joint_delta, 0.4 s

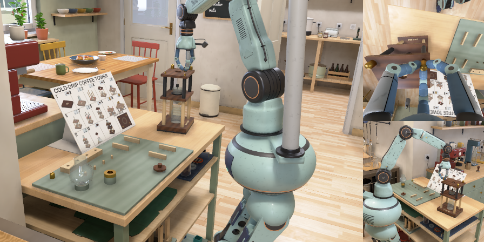R joints 57 19 94 5 65 -103, 276 -408 325, 0 0 -100, 71 70 0, 11, tips 0 -14 145, 13 7 146, -10 6 146. Torso joints 309. Base. Camera 262 1290 657, 1 -94 -33, -100 -3 4

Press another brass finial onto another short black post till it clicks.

R499506507500486500508t500524485i470481475m529483476 B500500500
